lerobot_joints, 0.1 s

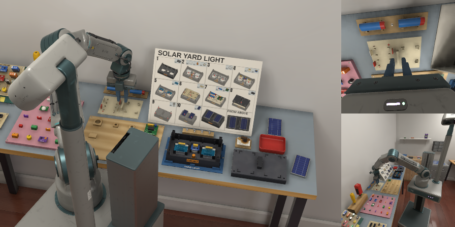R joints 44 55 -42 93 45 51 -32, 232 -531 47, 0 1 -100, -95 -31 0, 19. Torso joints 550. Base. Camera -643 791 1453, 32 -65 -69, -88 -47 3
{"j1.pos": 44.5, "j2.pos": 54.7, "j3.pos": -41.9, "j4.pos": 92.6, "j5.pos": 44.7, "j6.pos": 51.3, "j7.pos": -32.0, "grip.pos": 17, "t1.pos": 550.1, "forward.pos": 0.0, "left.pos": 0.0, "turn_left.pos": 0.0}

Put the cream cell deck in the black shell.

{"j1.pos": 44.6, "j2.pos": 54.9, "j3.pos": -41.6, "j4.pos": 92.6, "j5.pos": 44.9, "j6.pos": 50.9, "j7.pos": -32.2, "grip.pos": 17, "t1.pos": 550.0, "forward.pos": 0.0, "left.pos": 0.0, "turn_left.pos": 0.0}
